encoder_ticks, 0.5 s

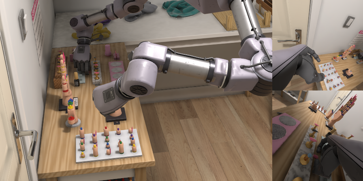R joints 18 40 41 78 -78 -108, 370 -538 -3, 0 0 -100, 40 92 0, 10, tips 16 29 108, 22 64 109, 5 44 74, -11 40 66, -27 38 60. L joints 3 58 114 95 -67 23, 441 311 310, -29 -67 -69, -96 25 16, 24, tips 15 -20 125, 23 -73 125, 5 -43 74, -11 -40 66, -27 -38 59. Torso joints 617. Base. Camera 675 1431 949, -24 -85 -47, -96 29 -5
2248,2501,2520,2939,1156,818,10,16,29,108,22,64,109,5,44,74,-11,40,66,-27,38,60,2077,2710,3343,3132,1282,2310,24,15,-20,125,23,-73,125,5,-43,74,-11,-40,66,-27,-38,59,617,0,0,2048

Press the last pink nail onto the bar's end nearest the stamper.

2240,2501,2530,2939,1161,823,3,16,34,109,22,59,110,5,44,74,-11,40,66,-27,38,60,2077,2712,3344,3134,1283,2310,23,14,-19,124,23,-73,125,5,-43,74,-11,-40,66,-27,-38,60,616,0,0,2048
